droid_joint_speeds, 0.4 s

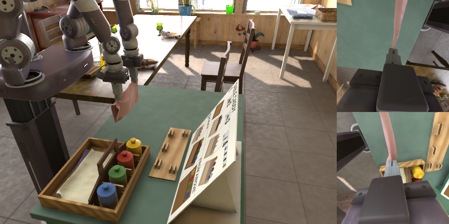R joints -29 9 44 102 1 24 -59, 338 -31 1047, 0 1 -100, 100 -4 0, 2. L joints -9 35 -4 139 -3 10 -80, 346 146 1046, 1 1 -100, -100 3 -1, 2. Torso joints 855. Base. Camera 760 -899 1538, -20 83 -52, 97 22 -2

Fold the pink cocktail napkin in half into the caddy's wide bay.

[0.48, -0.19, 0.07, 0.24, 0.00, -0.12, -0.48, 1.00, -0.52, 0.03, -0.01, -0.15, -0.01, 0.13, 0.55, 1.00, 0.000, 0.000, 0.000, 0.000]
